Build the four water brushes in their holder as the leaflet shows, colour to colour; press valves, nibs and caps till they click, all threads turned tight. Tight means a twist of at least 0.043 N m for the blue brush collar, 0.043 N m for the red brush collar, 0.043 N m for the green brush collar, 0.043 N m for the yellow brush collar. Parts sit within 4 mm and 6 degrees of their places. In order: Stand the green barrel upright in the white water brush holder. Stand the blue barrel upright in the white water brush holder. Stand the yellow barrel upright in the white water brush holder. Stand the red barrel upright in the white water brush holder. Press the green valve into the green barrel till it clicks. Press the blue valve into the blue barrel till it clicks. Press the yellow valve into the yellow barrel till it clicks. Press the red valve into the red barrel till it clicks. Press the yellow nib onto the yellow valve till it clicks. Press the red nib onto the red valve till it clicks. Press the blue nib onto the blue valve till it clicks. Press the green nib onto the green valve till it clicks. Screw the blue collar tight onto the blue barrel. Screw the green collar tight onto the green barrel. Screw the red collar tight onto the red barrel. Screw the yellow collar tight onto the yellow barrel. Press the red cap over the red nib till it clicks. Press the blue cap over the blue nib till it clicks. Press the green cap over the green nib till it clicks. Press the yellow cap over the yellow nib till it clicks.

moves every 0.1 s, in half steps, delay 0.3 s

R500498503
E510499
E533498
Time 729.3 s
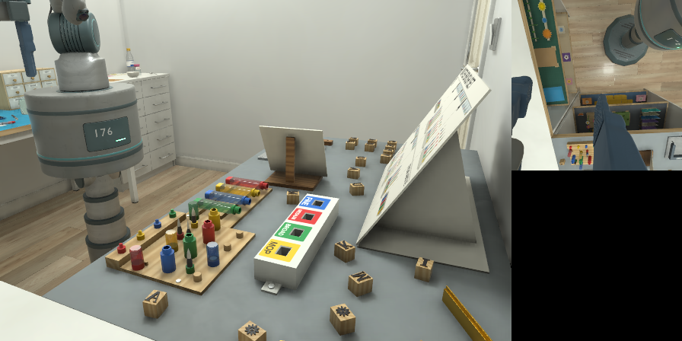C520 R377520454500600500570500571090e364399530

E561496
E576495
E570495
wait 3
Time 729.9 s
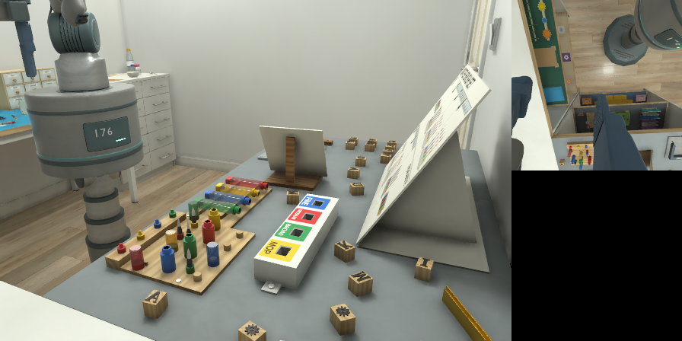C520 R377520454500600501570500571090e365399529

hold
hold
hold
hold
B501499501
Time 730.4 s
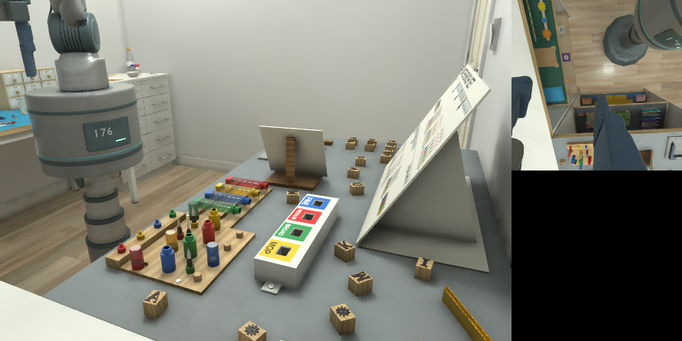C520 R377520454500600501570500571090e365399529

B505494505
B512485512
B520475519
B527467526
B533460531
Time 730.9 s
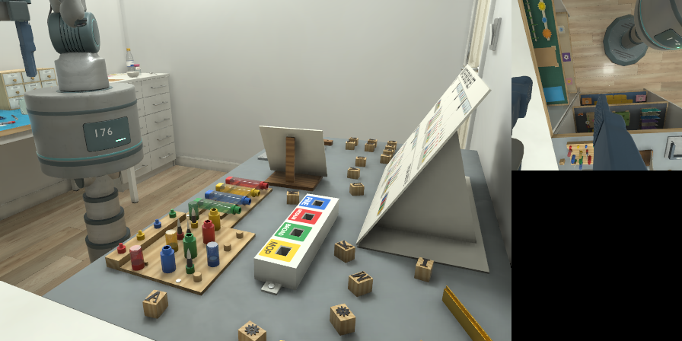C520 R378520454500600500570500572090e365399528

B538455536
B542450540
B545447542
B546446543
B546447543
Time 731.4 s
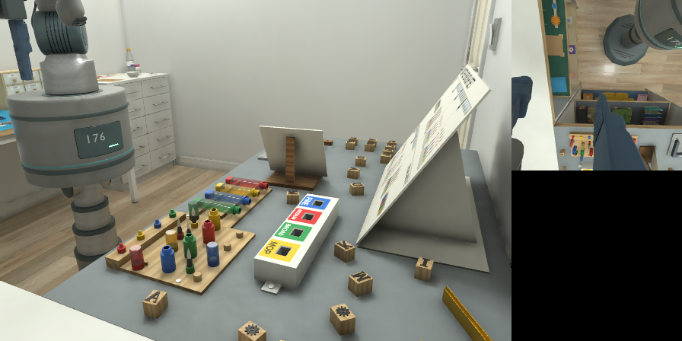C520 R388520431499600500562500579090e367399501

B544449542
B541451539
B536456535
B531463530
B525471523
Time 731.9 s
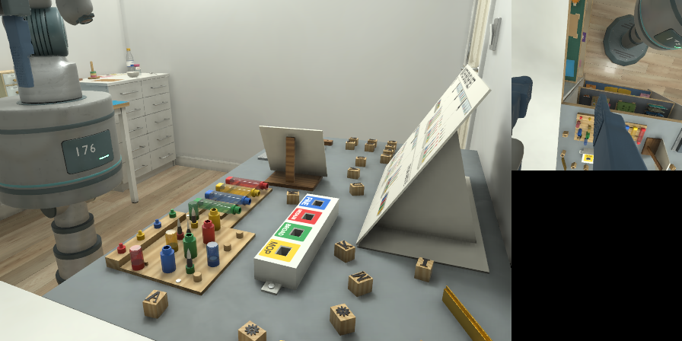C520 R405520405499600501550500586090e373399475

B518479517
B510487510
hold
hold
hold
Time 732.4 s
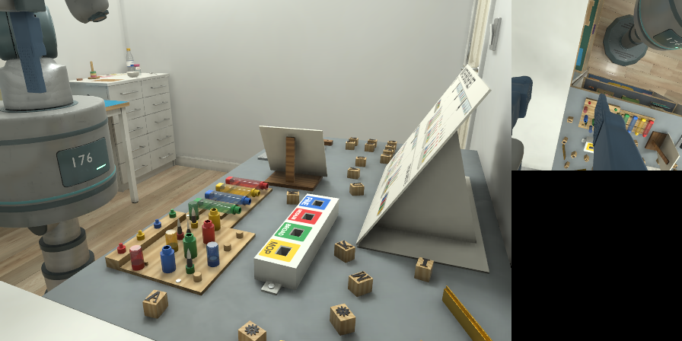C520 R419520387499600501542500591090e380398454

hold
hold
hold
hold
R511500506500500500460
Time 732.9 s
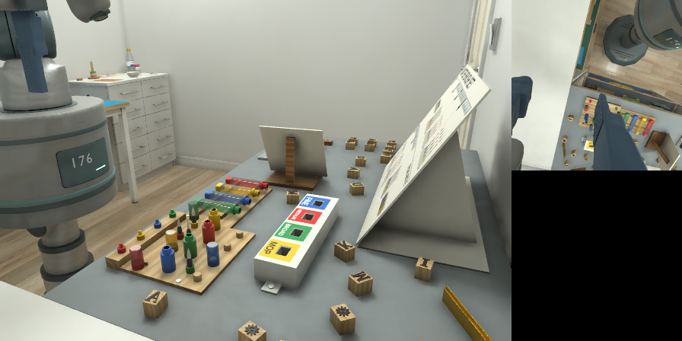C520 R419520387499600500541500591090e381399453

R530502508500500500460
R563506513500500500460
R592510517
R609514520499500498460
R613514521499500498477
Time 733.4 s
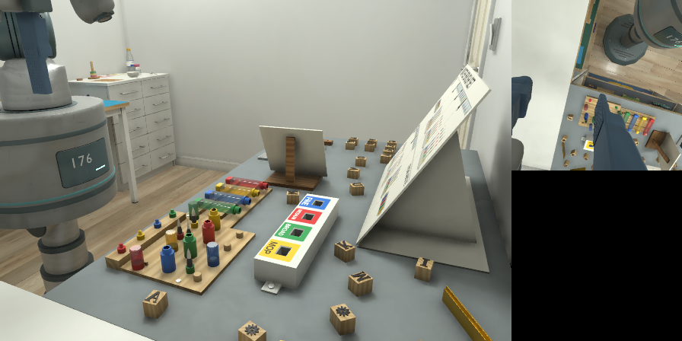C520 R423521387499600501541500591086e384399451

R611512522
R604512520
R578508517
R547504511
R518500505
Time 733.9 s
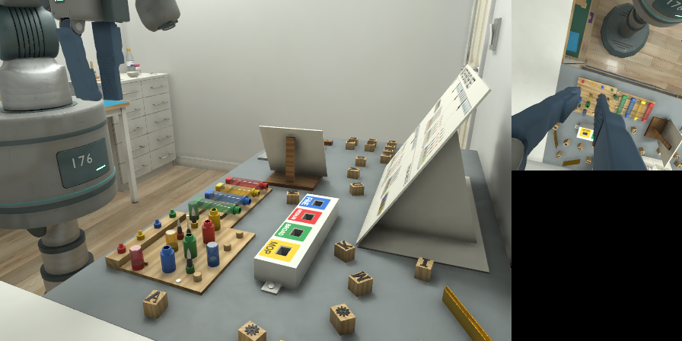C520 R448524391499600500541500591028e396404447

R503498503
hold
R499498503499502498500
hold
R498496501499500498500
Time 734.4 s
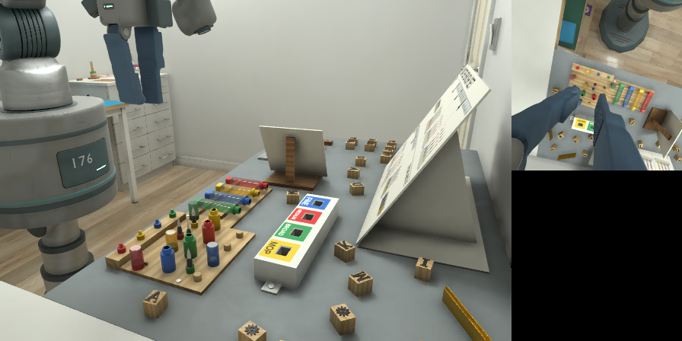C520 R460526393499600500541500591028e402407446

R498496501
hold
hold
hold
R497496504
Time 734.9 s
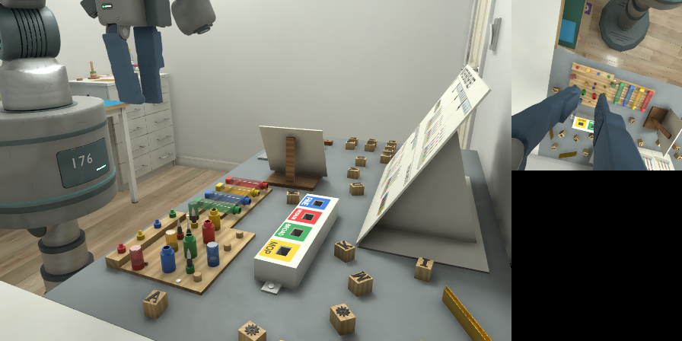C520 R460526393500600500542500591028e402406446

hold
hold
hold
E498502
E481514
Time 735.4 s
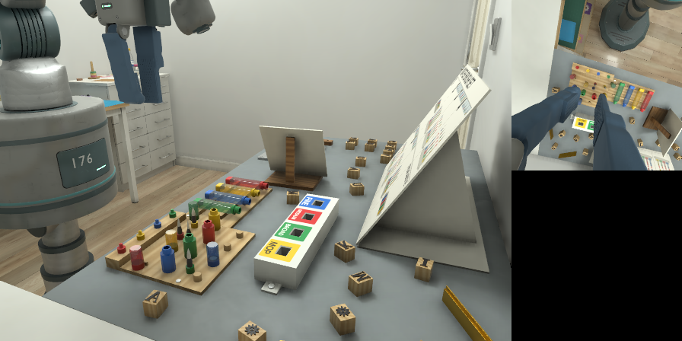C520 R460526393500600500542500591028e401406446

E454534
E426554
R499496503 E414564
E425556
hold
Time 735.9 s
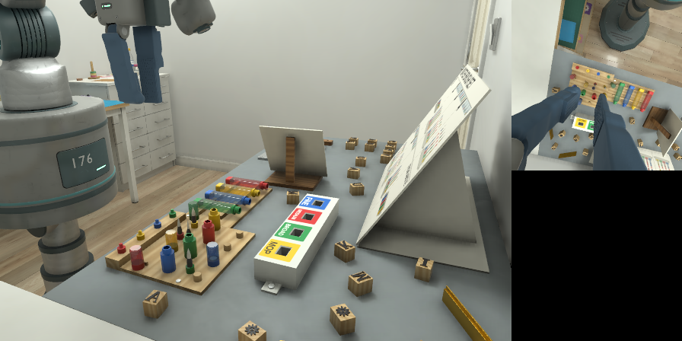C520 R460526393500600500542500591028e402406446

R499498503
hold
hold
hold
hold
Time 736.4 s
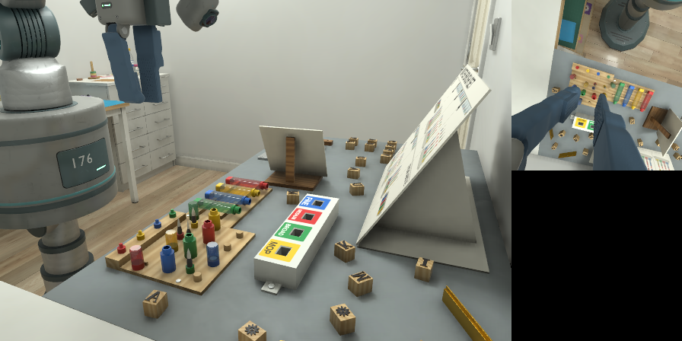C520 R460525393500600500542500591028e401406446

hold
R505510511503500505500
R512526521507500514500
R529556537513500527500
R539578550519500540500
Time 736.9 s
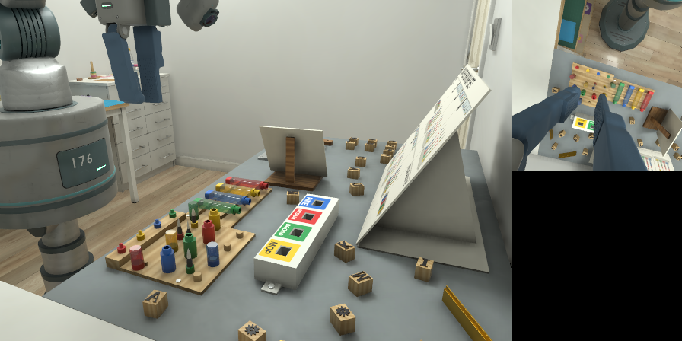C520 R460526393500600500542500591028e402406446

R546592560522500547500
R547594562522500547500
R546594565522500547500
R545590563521500545500
R544584557520500543500
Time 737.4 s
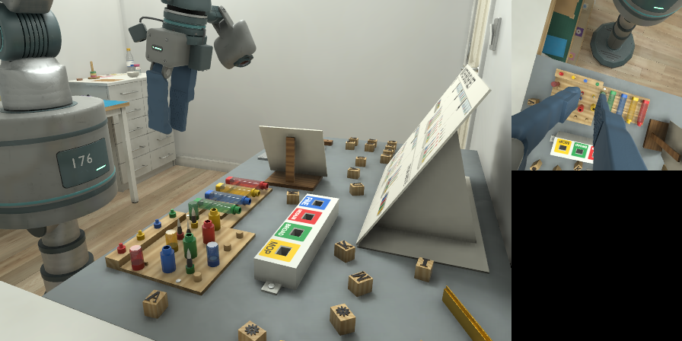C520 R469543404470594514542500591028e429427437

R539576550518500538500
R522562534512500525500
R508546518507500510500
R500522504503500501500
hold
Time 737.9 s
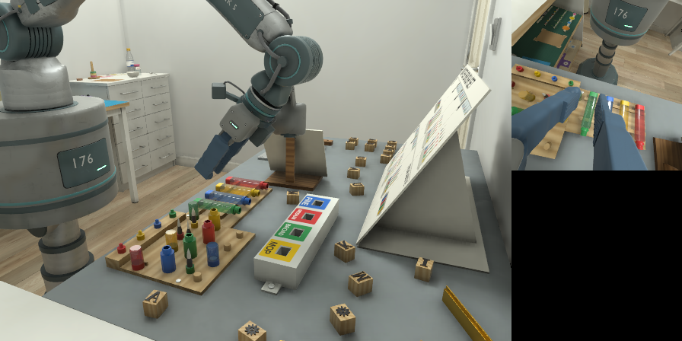C520 R479563417439575527542501591028e450459435

hold
hold
hold
hold
R497496499
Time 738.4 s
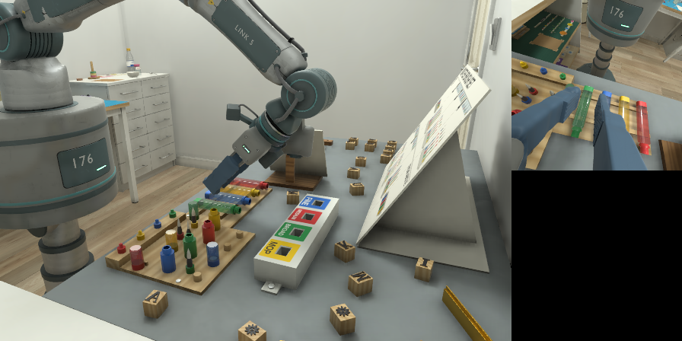C520 R481570419435570529542500591028e453468435

hold
hold
hold
R499508494
R499520489500498500500
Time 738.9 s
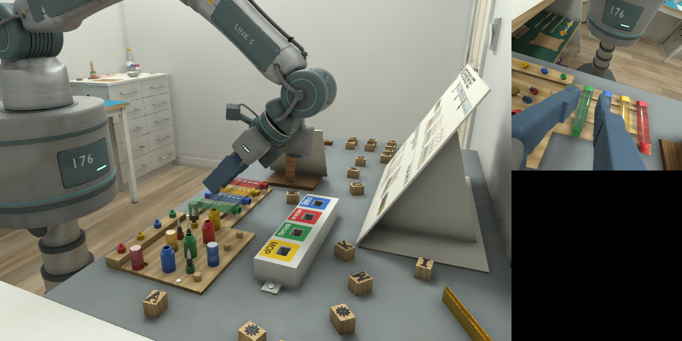C520 R481570418436571529542500591028e453468435

R498534492
R499536498
R498532501
R498526501
R498518501
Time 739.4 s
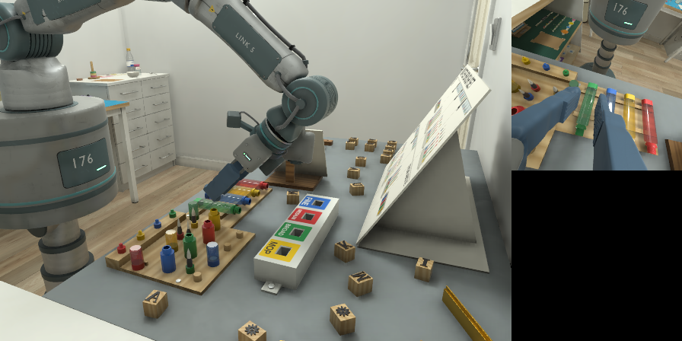C520 R481575417435570529541500591028e454474433

R498510501
hold
hold
hold
R498498501500500500488
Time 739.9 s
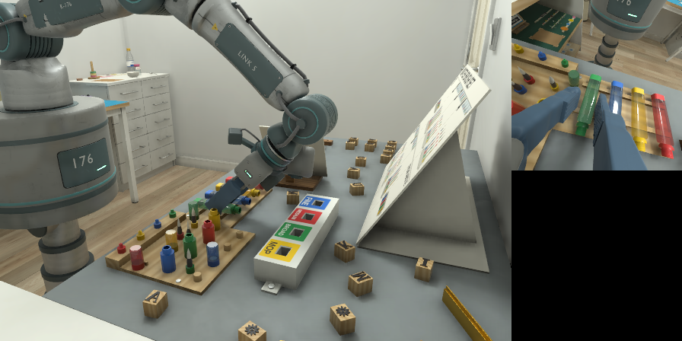C520 R481580417435570529541500591028e455477433

hold
hold
hold
hold
R496498502499500498493
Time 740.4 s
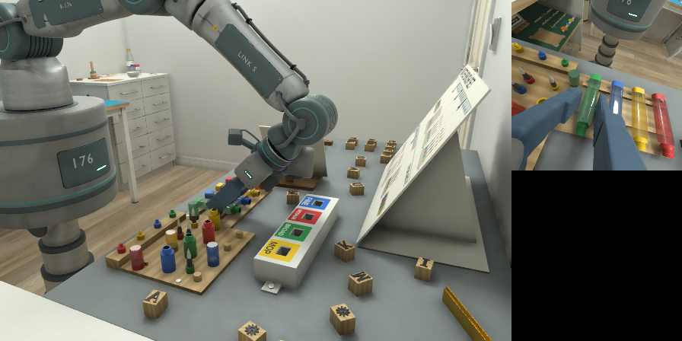C520 R481580416435570529541500591021e455478433

R496488502499500498504
R496472502
R500450500499500498500
R503434497498500495500
R512438488492500482500
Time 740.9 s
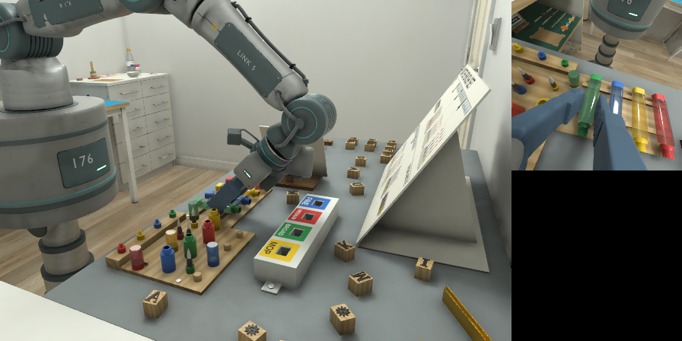C520 R481579417436571529541500591021e454475433

R522462477484500465500
R531482466481500454500
R537490461479500448500
R541492460477502445500
R541490459476502443500
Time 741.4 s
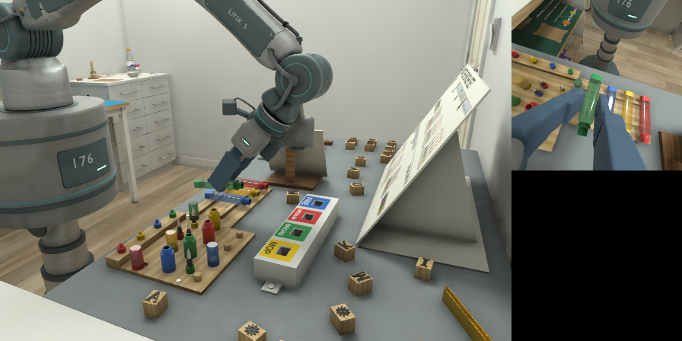C520 R484568413449583523541500591021e448456435

R539488460476500443500
R540488459475500443500
R540488459471500447500
R538486455462504452500
R539484455459504451500
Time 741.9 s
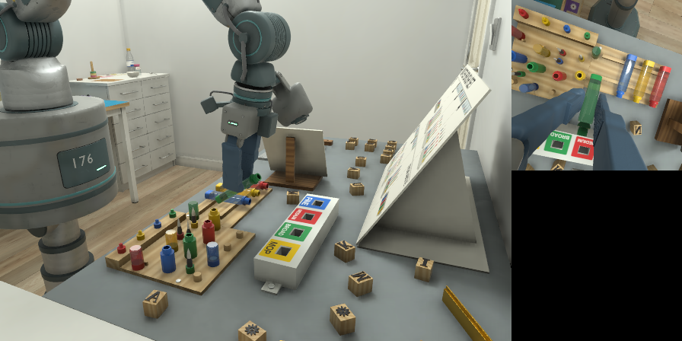C520 R494566404489599507541498591021e439439436

R541484458464504446500
R539482457470502443500
R538482460477500442500
R536484465484496450500
R535490474492492463500
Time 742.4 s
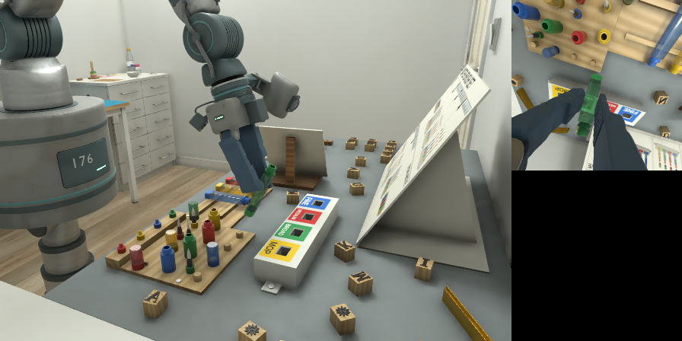C520 R504563393533592478543506590021e432429438

R535498480500492478500
R535502486505494489500
R525504490503496498500
R513502496
R502498500500498500500
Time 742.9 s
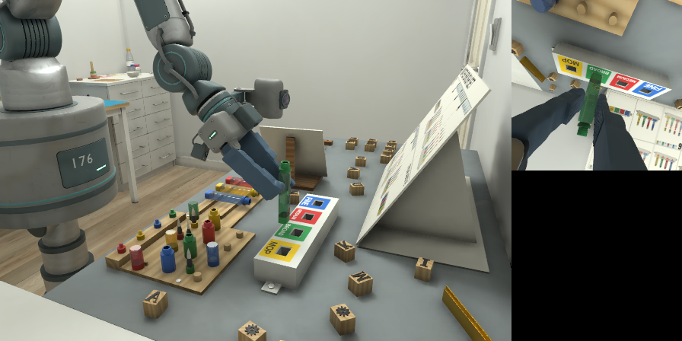C520 R515561384565571472541499591021e432434431

hold
hold
hold
hold
hold
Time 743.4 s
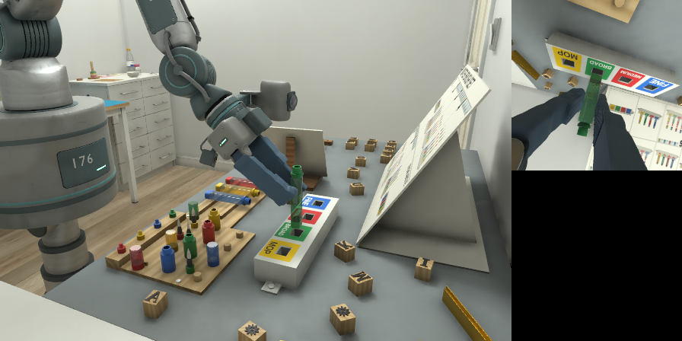C520 R517562383566571474539498592021e432436431

R499498504
hold
R499498504
hold
hold
